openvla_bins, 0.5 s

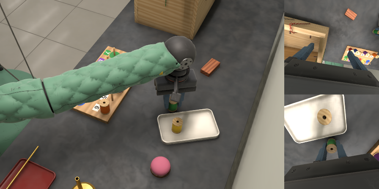R 93 26 1008, 0 63 78, -99 12 -9, 29. L 134 -355 1038, 0 63 78, -43 70 -57, 110. Camera 833, 0 -63 -78

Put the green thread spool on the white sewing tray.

153 117 79 128 128 128 46 128 128 128 128 128 128 255
